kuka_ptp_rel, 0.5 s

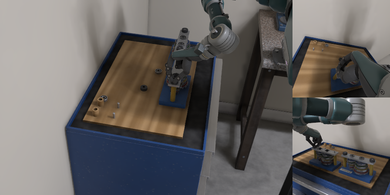R joints 80 36 -104 138 29 -102 135, 422 -40 126, 20 18 -96, 88 -47 9, 4, tips 21 40 121, 23 52 122, 5 66 126, -10 43 56, -22 42 51. Torso joints 862. Base. Camera 333 950 831, 14 -77 -62, -98 -21 3

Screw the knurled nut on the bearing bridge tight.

PTP_REL {A1 0.56, A2 1.80, A3 -0.85, A4 0.72, A5 -1.73, A6 3.46, A7 -3.06}
GRIP(26.8)
SET_thumb({thumb_x -2.7, thumb_y -16.2, thumb_z 2.2})
SET_index({index_x 1.0, index_y 12.8, index_z 1.9})
SET_middle({middle_x 1.1, middle_y 8.6, middle_z 0.9})
SET_ring({ring_x 0.2, ring_y -1.7, ring_z 2.2})
SET_little({little_x -0.6, little_y -0.7, little_z 1.9})
